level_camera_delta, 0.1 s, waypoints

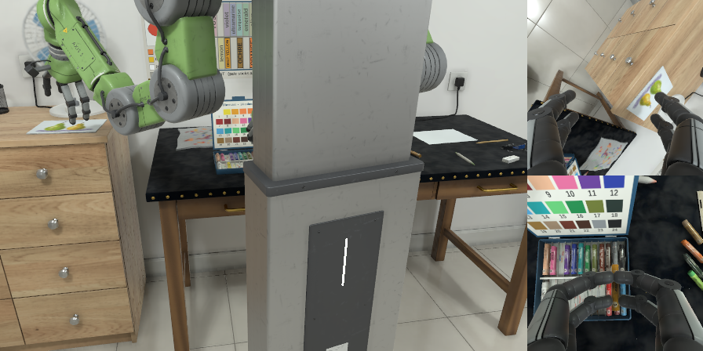R 4 433 1295, -6 91 40, 99 -1 16, 0, tips 18 -8 130, 18 5 130, -18 11 131, -18 -11 131. L -523 262 1109, -26 90 36, -68 -44 59, 112, tips 18 64 147, 18 -64 147, -18 -64 147, -18 64 147. Base. Camera 506, 0 39 92, 100 0 0

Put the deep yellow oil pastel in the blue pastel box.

R437499463500500501500t500501499i500497498m500497498r500503499 L500500500500500500499t500500500i500500501m500500500r500500500 B500500500
